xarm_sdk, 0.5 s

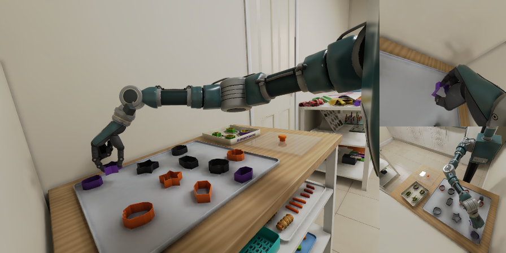R 677 93 940, 0 0 -100, 50 87 0, 19, tips 15 22 124, 15 69 125, 7 44 66, -10 40 59, -21 40 53. Base. Camera 128 314 1147, 65 -73 -21, -75 -65 -12
arm.set_servo_cartesian([677.5, 93.1, 940.5, 179.8, -0.2, 150.0])
arm.set_gripper_position(167)
arm.move_thumb(15.0, 22.3, 124.1)
arm.move_index(15.0, 68.6, 125.4)
arm.move_middle(6.7, 43.7, 66.4)
arm.move_ring(-9.5, 40.3, 58.7)
arm.move_little(-20.7, 40.4, 53.5)
base.move(0.0, 0.0, 0.0)

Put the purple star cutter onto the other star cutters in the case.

arm.set_servo_cartesian([672.9, -57.9, 940.9, 180.1, -0.6, 134.6])
arm.set_gripper_position(38)
arm.move_thumb(15.6, 32.9, 122.0)
arm.move_index(16.2, 58.7, 122.5)
arm.move_middle(6.7, 44.3, 62.7)
arm.move_ring(-10.0, 41.6, 56.3)
arm.move_little(-20.9, 41.5, 51.2)
